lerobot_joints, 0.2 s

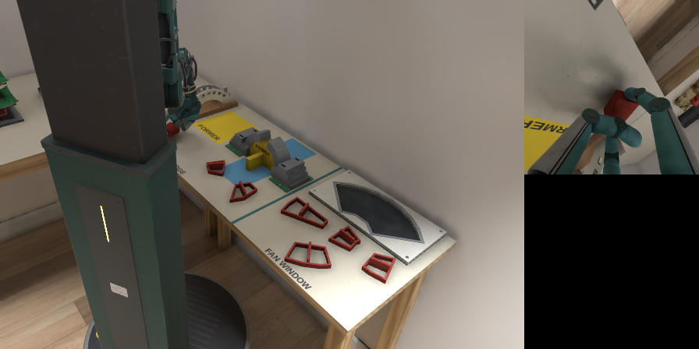R joints -23 -4 92 -13 -98 -56, 340 136 35, 9 40 -91, 19 89 41, 45, tips 0 30 107, 28 16 158, -27 16 158. Torso joints 783. Base. Camera -688 -501 759, 76 25 -60, 35 -93 6
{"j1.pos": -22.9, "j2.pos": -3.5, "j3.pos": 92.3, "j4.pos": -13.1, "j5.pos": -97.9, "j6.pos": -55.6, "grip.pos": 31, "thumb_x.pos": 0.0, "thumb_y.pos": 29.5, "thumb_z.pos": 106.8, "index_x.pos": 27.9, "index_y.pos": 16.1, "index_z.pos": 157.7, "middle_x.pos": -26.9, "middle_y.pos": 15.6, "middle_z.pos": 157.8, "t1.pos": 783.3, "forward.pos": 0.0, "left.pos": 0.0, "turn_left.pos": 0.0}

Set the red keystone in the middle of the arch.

{"j1.pos": -19.2, "j2.pos": -5.4, "j3.pos": 103.3, "j4.pos": -13.9, "j5.pos": -106.2, "j6.pos": -60.5, "grip.pos": 21, "thumb_x.pos": 0.0, "thumb_y.pos": 29.7, "thumb_z.pos": 106.4, "index_x.pos": 14.3, "index_y.pos": 8.4, "index_z.pos": 153.9, "middle_x.pos": -13.6, "middle_y.pos": 7.9, "middle_z.pos": 153.9, "t1.pos": 783.4, "forward.pos": 0.0, "left.pos": 0.0, "turn_left.pos": 0.0}
